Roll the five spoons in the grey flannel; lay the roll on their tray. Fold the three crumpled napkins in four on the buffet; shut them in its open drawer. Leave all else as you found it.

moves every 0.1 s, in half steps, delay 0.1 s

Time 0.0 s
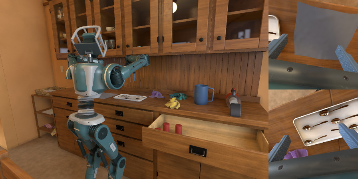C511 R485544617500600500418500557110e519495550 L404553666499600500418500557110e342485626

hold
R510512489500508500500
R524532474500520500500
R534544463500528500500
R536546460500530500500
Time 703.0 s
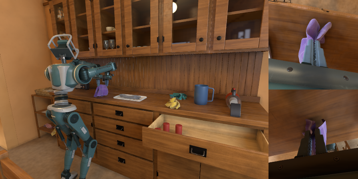C511 R411570690488598484583501444010e441508628 L393564663500600501417499555002e326496694

R465484503487498507500 L469470509e463478511
R468484502489498508500 L471470508
R472488497487500509500 L476474504
R479494494486500511500 L482478500
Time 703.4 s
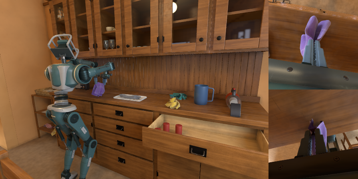C511 R403566691483596476584501445010e436508633 L386557665500600500417500555002e318492696

R485498495487500507500 L491482500500500500500
R491500496490500506500 L494486499
R495500497
hold
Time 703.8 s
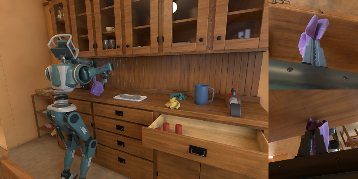C511 R400565690477592467583501445010e432510636 L383553665500600500417500555002e315490696

hold
hold
hold
hold
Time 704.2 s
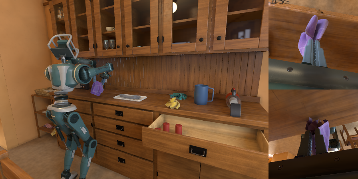C511 R399565689477591466583501445010e432511636 L383553665500600500417500555002e315490696

hold
hold
hold
hold
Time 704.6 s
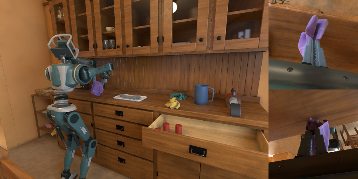C511 R399565689477591466583501445010e432511636 L383553665500600500417500555002e315490696

hold
R500500500500500500510
R500500500500500500506
R500500500500500500506
hold
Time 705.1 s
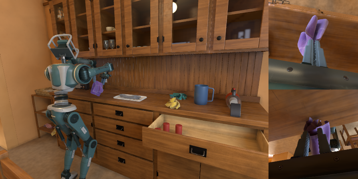C511 R399565689477591467583501445016e432511636 L383553665500600500417500555002e315490696

hold
hold
R500500500500500500508
hold
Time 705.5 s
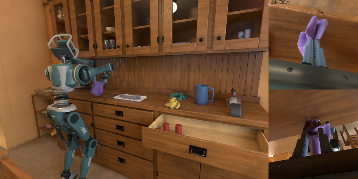C511 R399565689477591467583501445023e432511636 L383553665500600500417500555002e315490696

R500500500500500500508
hold
R500500500500500500508
hold
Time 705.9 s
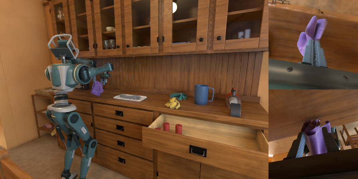C511 R399565689477591467583501445039e432511636 L383553665500600500417500555002e315490696

hold
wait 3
R500500500500500500515
hold
hold
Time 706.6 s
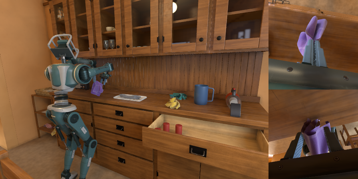C511 R399565689477591467583501445052e432511636 L383553665500600500417500555002e315490696

hold
hold
hold
R499500497497500496512
R499502497495498493500
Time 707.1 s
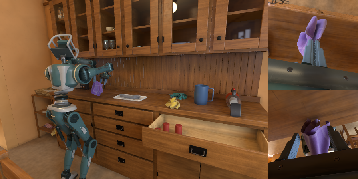C511 R399565689477591466583501445067e432511636 L383553665500600500417500555002e315490696

R497506496494494490500
R496512496493492487500
R492512494491492487500
R492512494489492486500
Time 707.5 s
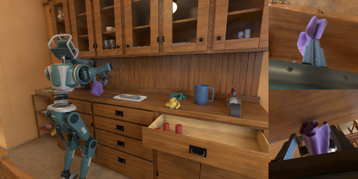C511 R399567688486591461585491449074e429510638 L383553665500600500417500555002e315490696

R494512495493494487500
R495510497495496493500
R496506498497498496500
hold
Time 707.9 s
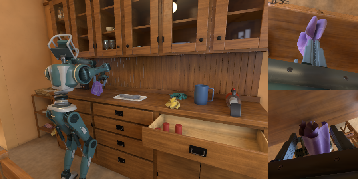C511 R397569688494589455586482453074e424511641 L383553665500600500417500555002e315490696

hold
hold
R500498500500500500494
hold
R500500500500500500495
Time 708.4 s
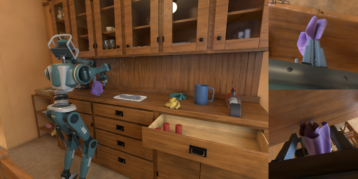C511 R397569687495589456586482453068e424511641 L383553665500600500417500555002e315490696

hold
R500500500500500500494
hold
R500500500500500500496
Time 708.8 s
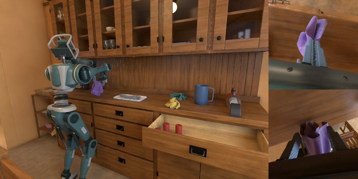C511 R397569687495589456586482453057e424511641 L383553665500600500417500555002e315490696

hold
R500500500500500500494
hold
R500500500500500500496
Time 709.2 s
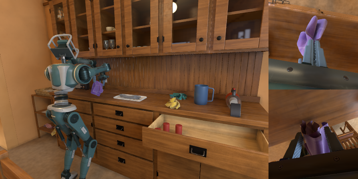C511 R397569687495589456586482453047e424511641 L383553665500600500417500555002e315490696

hold
R500500500500500500494
hold
R500500500500500500496
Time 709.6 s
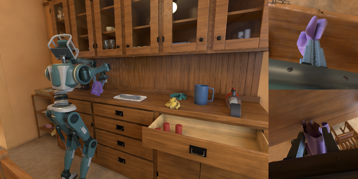C511 R397569687495589456586482453037e424511641 L383553665500600500417500555002e315490696

hold
hold
hold
R500500500500500500494
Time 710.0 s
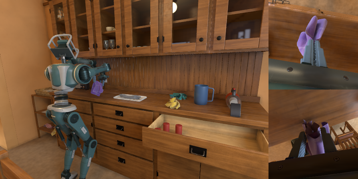C511 R397569687495589456586482453033e424511641 L383553665500600500417500555002e315490696

hold
R500500500500500500497
hold
hold
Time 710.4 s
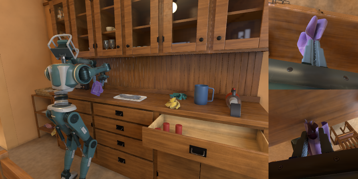C511 R397569687495589456586482453024e424511641 L383553665500600500417500555002e315490696

hold
R500500500500500500494
hold
hold
hold
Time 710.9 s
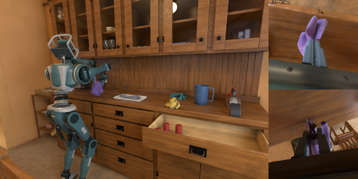C511 R397569687495589456586482453018e424511641 L383553665500600500417500555002e315490696

R500500500500500500494
hold
hold
hold
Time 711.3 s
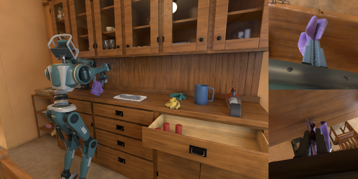C511 R397569687495589456586482453013e424511641 L383553665500600500417500555002e315490696

R500500500500500500496
hold
hold
hold
